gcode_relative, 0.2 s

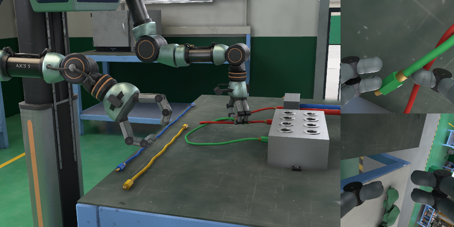R 466 -320 996, 82 8 -57, 53 27 80, 29, tips 0 -24 129, 12 22 131, -12 23 131. L 493 227 877, 0 0 -100, -62 79 0, 31, tips 0 24 129, 12 -24 130, -12 -24 130. Base. Camera 834 -1100 1256, -39 89 -24, 92 40 -2

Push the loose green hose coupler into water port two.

T1 G91 G1 X0.0 Y0.0 Z0.0 A0.0 B0.0 C0.0 S28.7
T2 G91 G1 X10.4 Y7.8 Z0.0 A0.0 B0.1 C-13.5 S13.9
T2 M100 (thumb) 0.0 -6.9 -3.1
T2 M100 (index) 0.0 4.9 -2.1
T2 M100 (middle) 0.0 6.2 -2.1
